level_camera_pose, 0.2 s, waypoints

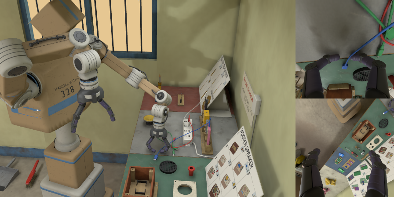R -197 603 928, 0 100 0, 87 0 49, 126, tips 0 -74 146, 0 74 147. L 44 1050 1324, -4 98 -22, 98 0 -19, 23, tips 0 20 130, 0 -19 131. Base. Camera 1854, 0 48 88, 100 1 0
R451651482500600500587500549126t500500500i500500500 L511763581496598478598500481023t500500500i500500500 B500500500

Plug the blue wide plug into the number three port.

L511760580495597477598500482023
